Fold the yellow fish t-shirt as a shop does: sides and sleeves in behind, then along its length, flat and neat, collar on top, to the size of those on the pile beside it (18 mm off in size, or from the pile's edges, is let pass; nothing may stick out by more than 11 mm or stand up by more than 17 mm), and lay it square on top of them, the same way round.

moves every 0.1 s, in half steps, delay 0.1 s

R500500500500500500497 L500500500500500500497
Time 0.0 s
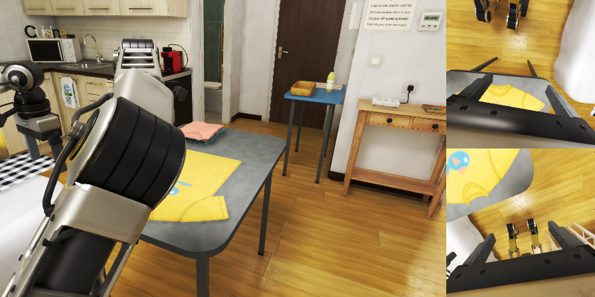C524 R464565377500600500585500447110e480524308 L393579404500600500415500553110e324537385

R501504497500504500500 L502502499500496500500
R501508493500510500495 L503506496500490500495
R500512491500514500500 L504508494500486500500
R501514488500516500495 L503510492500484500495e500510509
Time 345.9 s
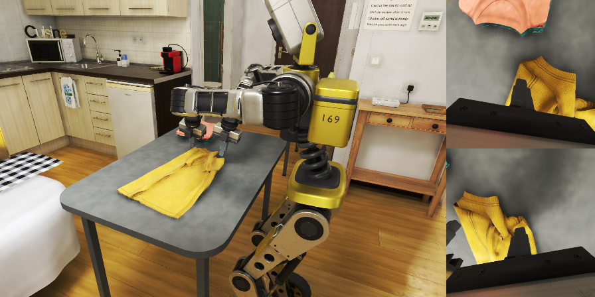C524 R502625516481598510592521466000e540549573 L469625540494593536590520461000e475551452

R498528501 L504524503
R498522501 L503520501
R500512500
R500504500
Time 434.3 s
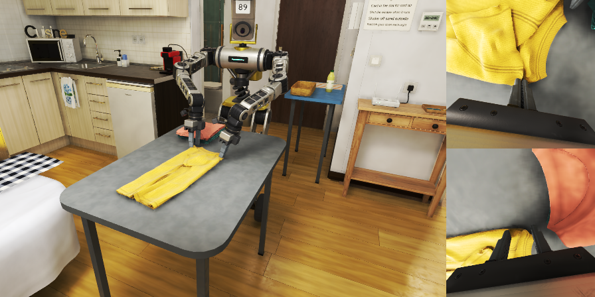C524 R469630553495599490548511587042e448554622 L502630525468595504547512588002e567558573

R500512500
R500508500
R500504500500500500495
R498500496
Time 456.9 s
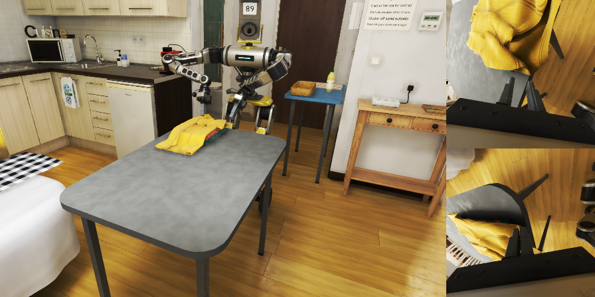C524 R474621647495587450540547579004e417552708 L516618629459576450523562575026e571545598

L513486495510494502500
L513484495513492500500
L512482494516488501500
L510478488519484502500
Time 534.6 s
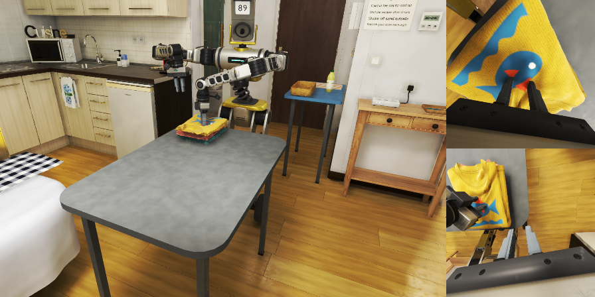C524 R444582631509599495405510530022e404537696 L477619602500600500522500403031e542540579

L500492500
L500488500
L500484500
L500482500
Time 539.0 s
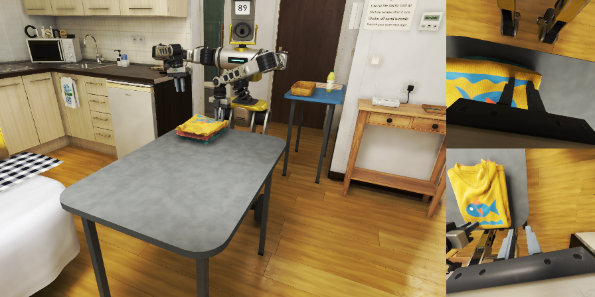C524 R444582631509599495405510530022e404537696 L499619614500600500589500454025e551534575

hold
hold
L500502500
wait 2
L500504500
L500506500
L500508500
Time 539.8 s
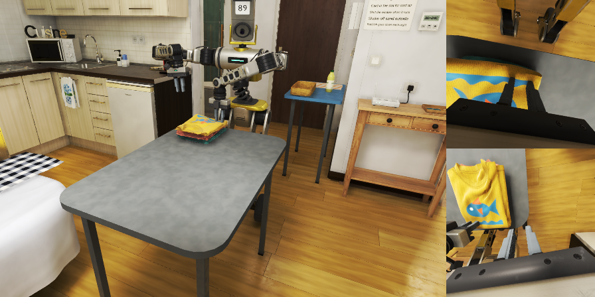C524 R444582631509599495405510530022e404537696 L499619614500600500589500454025e551535575

hold
hold
L500508500
hold
hold
hold
hold
hold
hold
L500508500
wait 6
L501504502
L501498502
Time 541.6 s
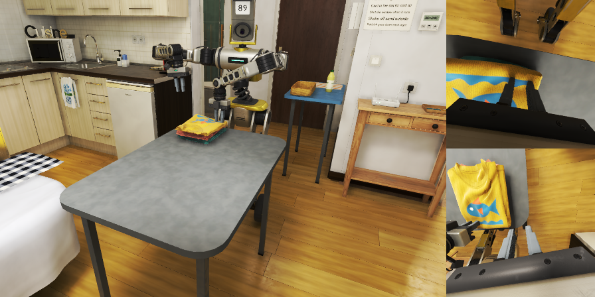C524 R444582631509599495405510530022e404537696 L499620615500600500589500454025e551535575

L500494500
L502490499
L502484499
L500482500
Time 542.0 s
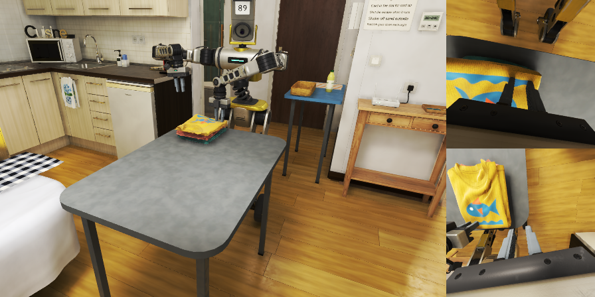C524 R444582631509599495405510530022e404537696 L499617614500600500589500454025e552533575

L500480500
L500480500
L500480500
L500480500501502502500
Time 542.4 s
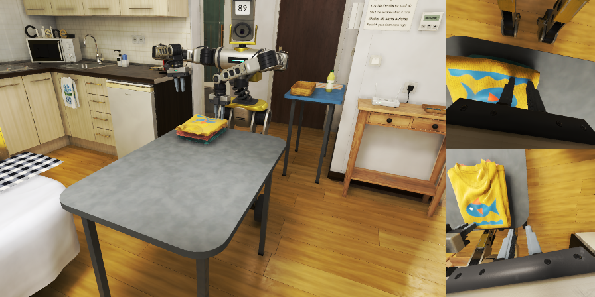C524 R444582631509599495405510530022e404537696 L499613614500600500589500454025e553531575

L498478496501508502500
L498478492500514500500
L493480481500520500500
L488480472500526500503
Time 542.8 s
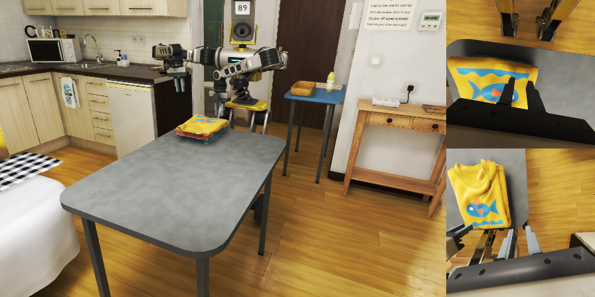C524 R444582631509599495405510530022e404537696 L498608612499600500584501446025e555529574

L486482469500526500500
L485486467500526500504
L484492468500528500500
L483498471500530500505
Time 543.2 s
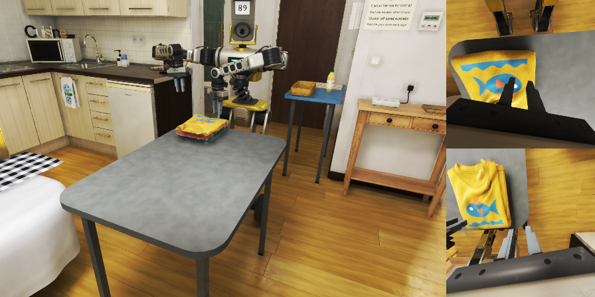C524 R444582631509599495405510530022e404537696 L495605605499600501571501430028e556528574

L485502474500530500500
L488502477500530500500
L489504479500530500500
L488506481500528500500
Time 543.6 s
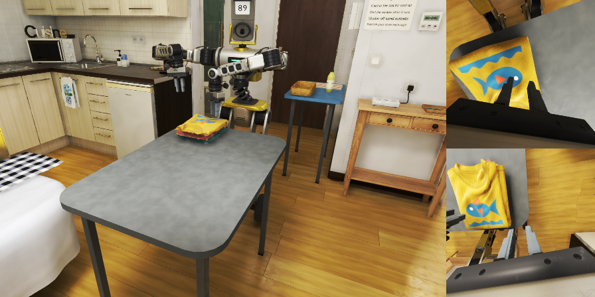C524 R444582631509599495405510530022e404537696 L492606600500600501553501415030e556530573

L488508481498526501500
L489506483498522501503
L493506486500518500500
L495506489500514500500
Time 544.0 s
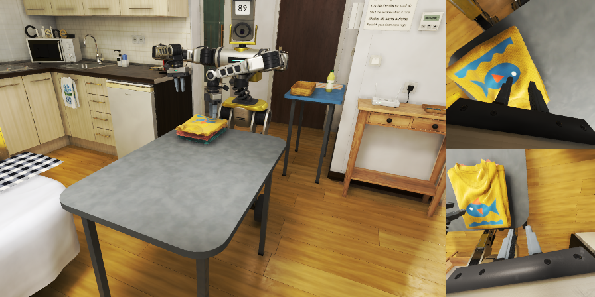C524 R444582631509599495405510530022e404537696 L490607596500600501536501407033e555532573

L497506495500510500500
hold
hold
hold
L493500499500494500500
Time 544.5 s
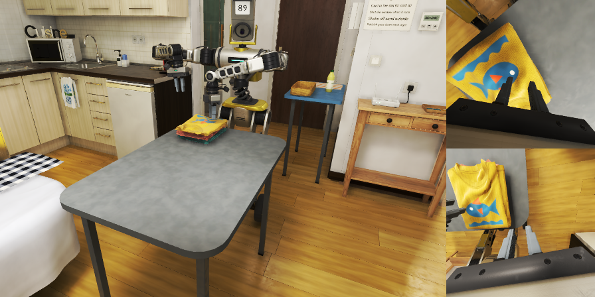C524 R444582631509599495405510530022e404537696 L489608596500600501534501406033e555533573

L487500497500488500497
L485500497500484500500
L485502497500482500500
L482504496500478500500
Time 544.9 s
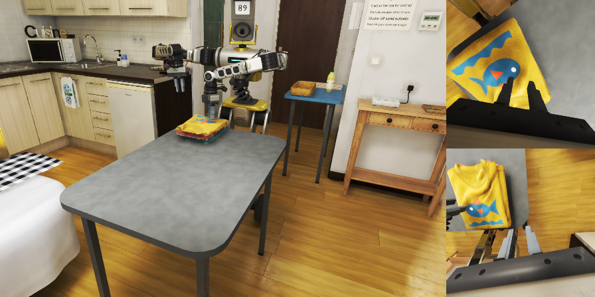C524 R444582631509599495405510530022e404537696 L487608595500600501542501409030e553533574

L480504497497476499500
L482506496497474499500
L484508495500472500496e486496507
Re501494502 L487510496500470500500e489498505
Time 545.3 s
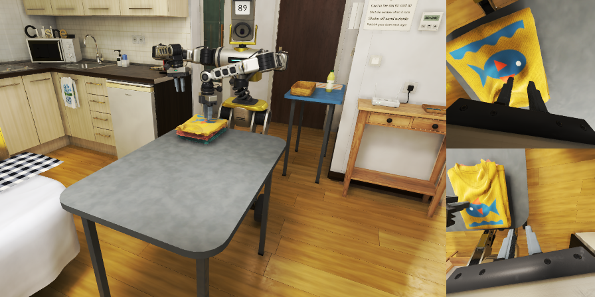C524 R444582631509599495405510530022e404537696 L483609595500600500558500419030e549533576

L487510497498472501500
L492514497500480500500
L494516496500488500500
L496520497500492500500
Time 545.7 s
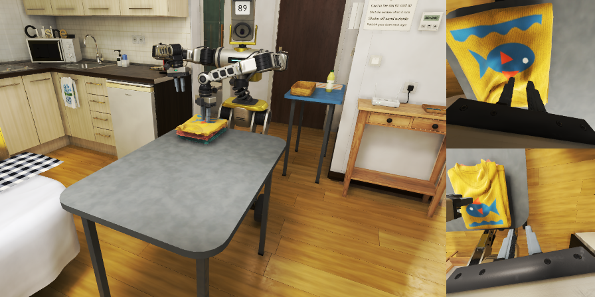C524 R444582631509599495405510530022e404536697 L480612594500600500572500431026e547535577

L497522499500492500500
L497522499500494500500
L497520499500496500500
L500518500500496500500
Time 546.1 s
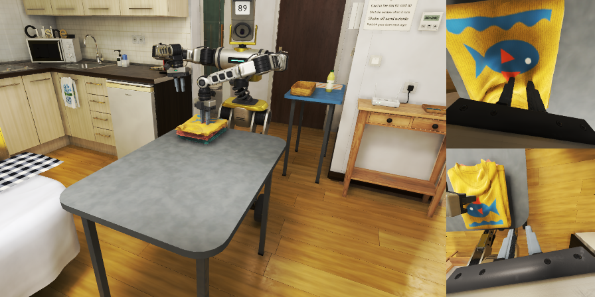C524 R444582631509599495405510530022e404536697 L480616593501600500575499434026e545538577

L500516500500496500500
hold
hold
hold
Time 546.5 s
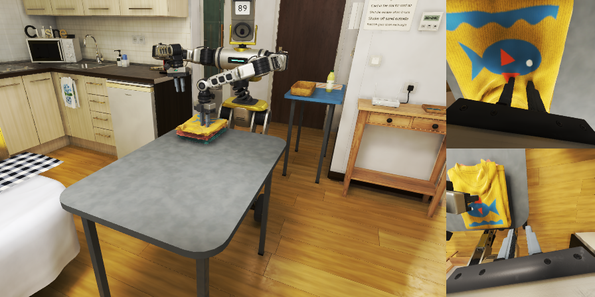C524 R444582631509599495405510530022e404536697 L480619593501600500577499436026e545539577

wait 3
L500504500
L500506500
L500508500
L500508500
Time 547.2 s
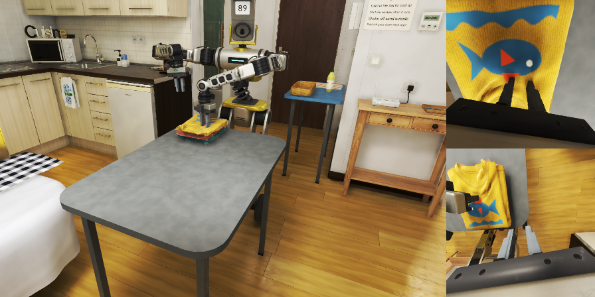C524 R444582631509599495405510530022e404536697 L480619593500600500577500436026e545539577

L500508500
L500508500
L500510500
hold
L500510500
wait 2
L500512500
hold
L500510500
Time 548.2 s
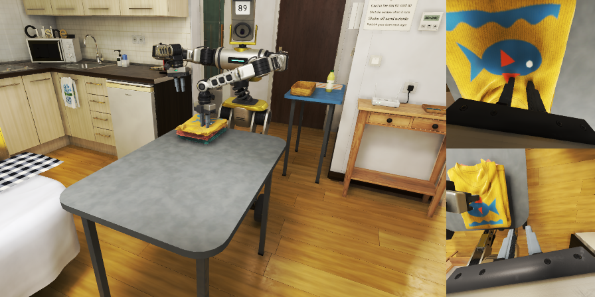C524 R444582631509599495405510530022e404536697 L480620593501600500577500436026e545540577

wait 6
R502502499 L500506500
R504504500 L500502500
R506506499 L500498500
R509506500501502502500 L502492499
R509506500 L502488499
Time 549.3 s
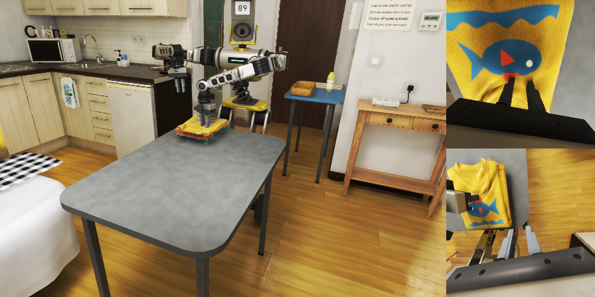C524 R446583631509600495405510530022e404536696 L480619593501600500577499436026e545539577

R511508499 L500484500
R511510499 L500482500501500502500
R513512500501502502500 L502480499
R515512499 L502480499
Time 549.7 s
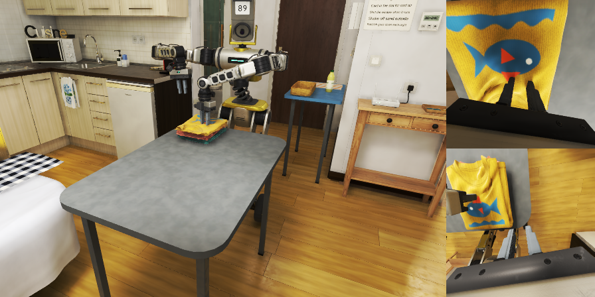C524 R448585631508600496405509531022e404536693 L480615593500600500577500436026e547537577

R515514499 L502478499
R516516501501502502500 L502476499
R518518500 L504474498498500501503
R519520497501502502500 L508474498
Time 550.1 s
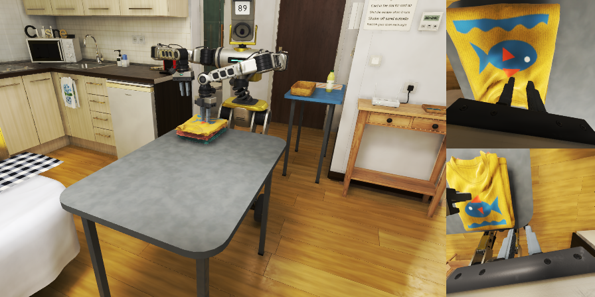C524 R452588631507600496406508532022e404536690 L481610593499600500577500436029e548534576

R521520496 L513472498501498502500
R523522497503502501500 L519470497504498503500
R523524497 L527470495502498504504
R523524497501502502500 L535470493501498502500
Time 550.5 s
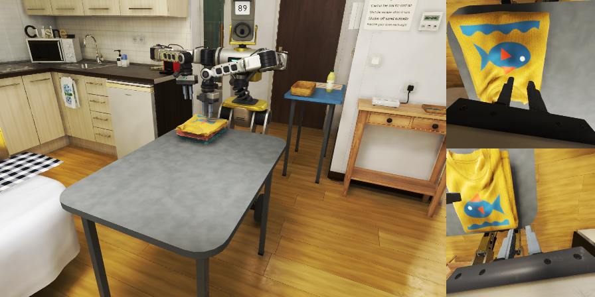C524 R456593630506600498406506534022e404537684 L485603592497600501578502437033e554530574

R522526495501502502500 L542470494501498502503
R529528494502502504500 L546470494502498504500
R533532494502504504500 L546470494502498504500
R535534493 L547472496503498501500
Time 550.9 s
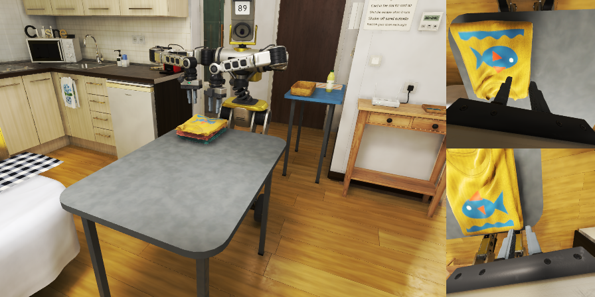C524 R463599629503600499407503536022e405539675 L494597591495600502578505438036e565526572

R532536493501504502500 L544472498503498501504
R528534493502504504500 L540474500501498502500e547480499
R524534494502504504500 L537478501501496502503
R516532496 L532480506503496501500
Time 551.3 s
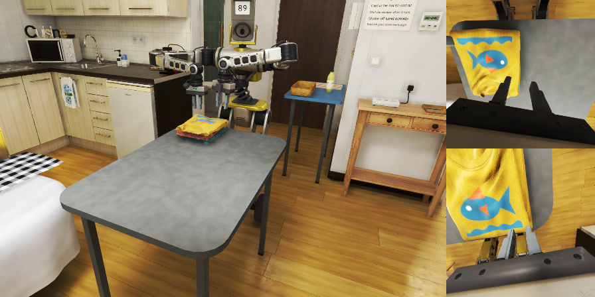C524 R469607628501600500408501538022e407542665 L503591591493600502580507440043e576522571

R509528495499502503500 L530482507503496501500
R504526498e506504486 L529484508501496502500
R503524501500500500500e502504495 L527484509501496502504
R502520499 L523486511
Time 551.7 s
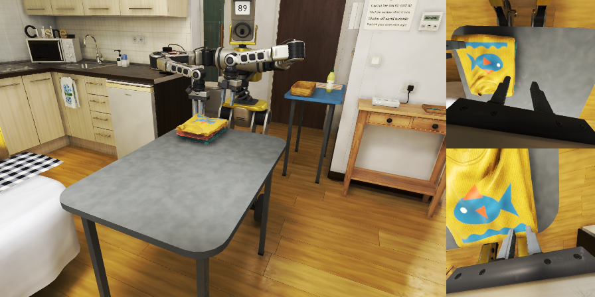C524 R470613627500600500408500539022e408544662 L510587592492600503581509442047e583521571

R502518499 L523488511501498502500
R500518500 L522490511501496502500
R500516500 L521490510
R500514500 L516492510502498499500
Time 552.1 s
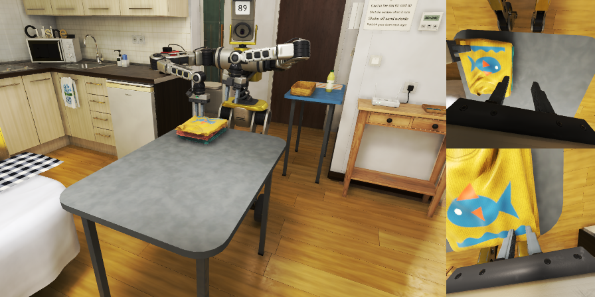C524 R470617627500600500408500539022e409547662 L515585595490599504582510444047e588520572

R500512500 L515492508502498499503
R500510500 L513494509501498502500
R500508500 L513496507501498502500
R500506500 L507498505
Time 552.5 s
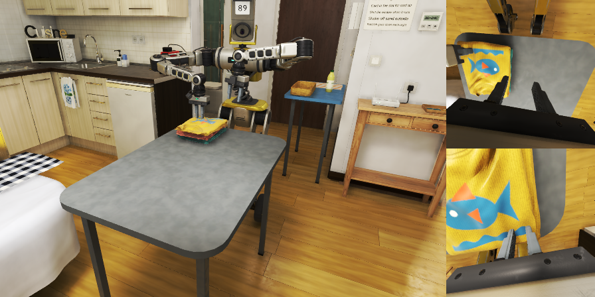C524 R470619627500600500408500539022e409548661 L518583597490599504583511445050e591519573

hold
hold
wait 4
R500502500
R500508500
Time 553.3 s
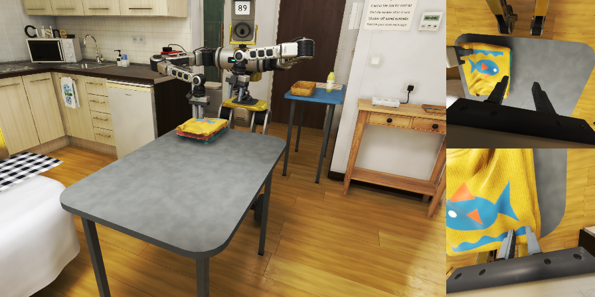C524 R470619627500600500408500539022e409548661 L518583597490599504583511446050e592519573

R500512500
R500512500
R500512500
hold
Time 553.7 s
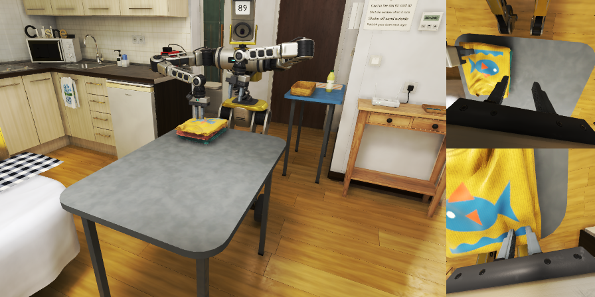C524 R471620627500600500408500539022e409549661 L518583597490599504583511446050e592519573

hold
hold
R500512500
hold
R500510500
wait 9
R500504500500500500503
R500500500
R500494500
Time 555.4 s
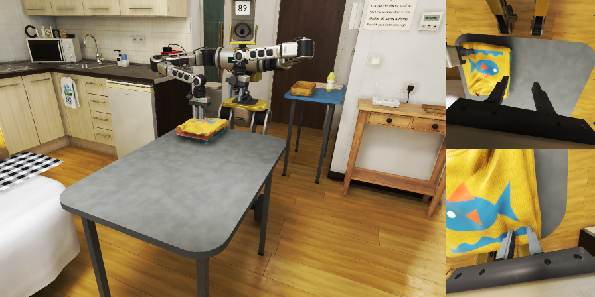C524 R471620627500600500408500539025e409549661 L518583597490599504583511446050e592519573

R500488500
R498482501
R498478501
R499474498
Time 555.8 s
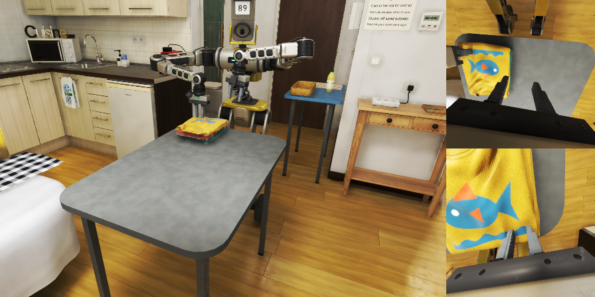C524 R470616627500600500408500539025e408547662 L518583597490599504583511446050e592519573

R500474500
R500472500
R498468501502500499504
R494466501501498497500
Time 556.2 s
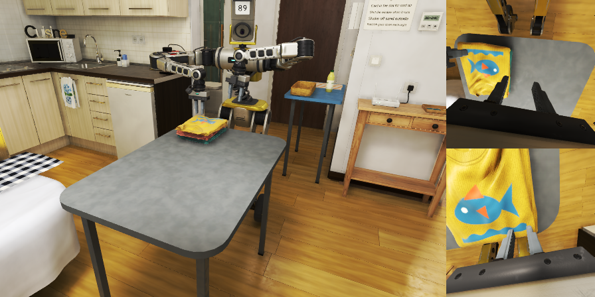C524 R470610627500600500408500539029e408544663 L518583597490599504583511446050e592519573

R489464501498496496504
R479462504498496496500
R471460504498496496503
R465460507498496496500
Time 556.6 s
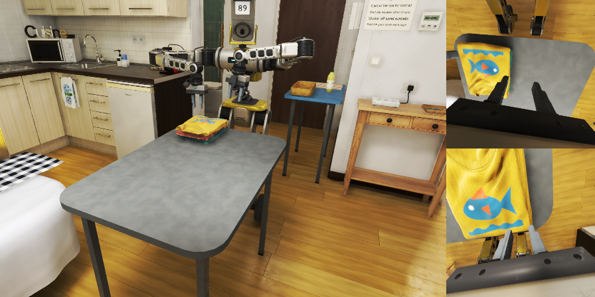C524 R466602628503600499407503536036e406540670 L518583597490599504583511446050e592519573

R462460508498496496503
R461462507498496496500
R461466507498496496503
R464470505499496498500
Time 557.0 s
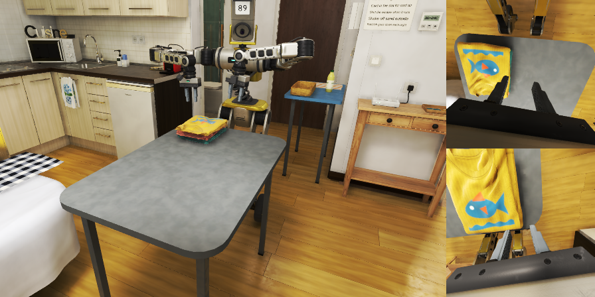C524 R458593629506600497406507533042e404538683 L518583597490599504583511446050e592519573

R469472505499496498503
R471474504499498498500
R471478504499498498500
R472482503499498498500
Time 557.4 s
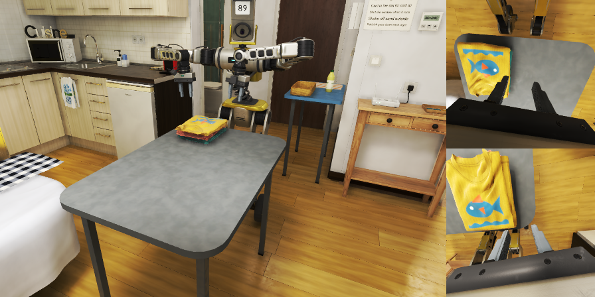C524 R451587631508600497405508531045e404537690 L518583597490599504583511446050e592519573

R476482501499498498504
R479484502
R479486502499498498500
R483490502
